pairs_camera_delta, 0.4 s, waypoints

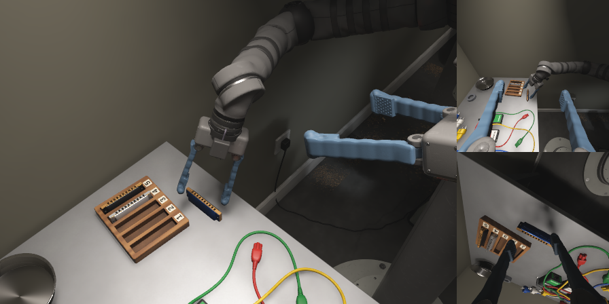R -52 82 921, -28 81 52, 96 26 11, 79. L 152 -37 548, -64 -17 75, 73 -42 53, 124. Camera 805, -1 -66 -75

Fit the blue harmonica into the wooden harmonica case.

R: position x=-4 y=-1 z=-3 rotation rx=+15.1 ry=-9.9 rz=-10.2 grip=-25 | L: rotation rx=+0.1 ry=+0.0 rz=+0.0
